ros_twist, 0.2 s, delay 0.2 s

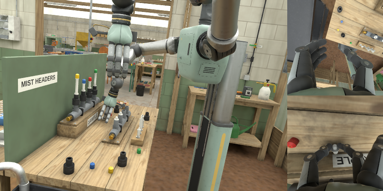R 529 -188 21, 24 4 -97, 11 99 6, 11, tips 0 -16 144, 23 103 129, 0 13 146, -23 103 129. L 494 399 397, -1 0 -100, 0 -100 0, 47, tips 0 33 144, 23 -31 147, 0 -31 147, -23 -31 147. Base. Camera 512 1092 483, -16 -96 -22, -98 14 12

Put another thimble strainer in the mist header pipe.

right_twist: {linear: {x: 0.000, y: 0.000, z: 0.000}, angular: {x: 0.00, y: 0.00, z: 0.00}}
right_gripper: {position: 0.000}
right_thumb: {thumb_x: 0.000, thumb_y: 0.041, thumb_z: -0.020}
right_index: {index_x: 0.000, index_y: -0.022, index_z: 0.021}
right_middle: {middle_x: 0.000, middle_y: -0.067, middle_z: -0.034}
right_ring: {ring_x: 0.000, ring_y: -0.026, ring_z: 0.030}
left_twist: {linear: {x: 0.000, y: 0.000, z: 0.000}, angular: {x: 0.00, y: 0.00, z: 0.00}}
left_gripper: {position: 0.047}
left_thumb: {thumb_x: 0.000, thumb_y: 0.000, thumb_z: 0.000}
left_index: {index_x: 0.000, index_y: 0.000, index_z: 0.000}
left_middle: {middle_x: 0.000, middle_y: 0.000, middle_z: 0.000}
left_ring: {ring_x: 0.000, ring_y: 0.000, ring_z: 0.000}
cmd_vel: {linear: {x: 0.000, y: 0.000}, angular: {z: 0.00}}
